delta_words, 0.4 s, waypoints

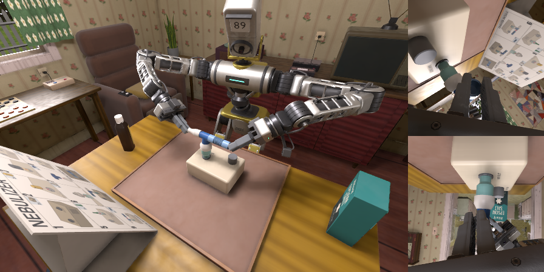R -78 406 562, 61 49 -62, 58 26 77, 4. L 80 401 453, -86 51 -7, -38 -71 -59, 15. Base. Camera 584, -2 62 79, 100 3 0

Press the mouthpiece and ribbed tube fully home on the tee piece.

R right 13 down 1 near 4 ccw 2 open 3 L left 9 down 1 away 10 tipaway 1 cw 4 tipleft 1 close 1 B499500500
